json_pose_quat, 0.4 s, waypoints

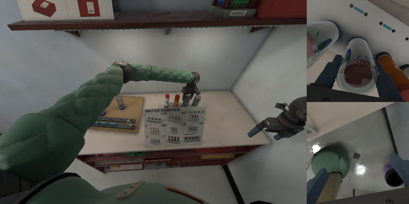R 438 -500 316, 0 0 -100, 0 -100 0, 110. L 822 -204 151, 0 0 -100, -31 95 0, 56. Base. Head 7 47. Camera 142 1 818, 67 8 -74, 12 -99 -1
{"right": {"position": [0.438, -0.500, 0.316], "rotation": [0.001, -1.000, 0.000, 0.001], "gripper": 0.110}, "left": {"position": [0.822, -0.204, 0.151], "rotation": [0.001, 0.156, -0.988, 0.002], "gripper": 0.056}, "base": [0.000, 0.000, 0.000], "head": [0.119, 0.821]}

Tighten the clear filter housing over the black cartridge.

{"right": {"rotation": [0.000, -1.000, 0.000, 0.001]}, "left": {"position": [0.822, -0.205, 0.151], "rotation": [0.002, 0.162, -0.987, 0.001], "gripper": 0.068}}
